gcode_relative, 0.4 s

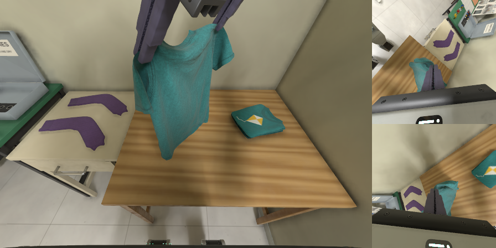R 603 -89 440, 45 33 -83, -48 -70 -53, 2. L 407 76 440, 25 49 -83, 60 59 53, 3. Base. Head 0 49. Camera 148 0 543, 66 0 -75, 0 -100 0

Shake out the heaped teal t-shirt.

T1 G91 G1 X0.0 Y0.0 Z0.0 A0.0 B0.0 C0.0 S0.0
T2 G91 G1 X0.0 Y0.0 Z0.0 A0.0 B0.0 C0.0 S5.2
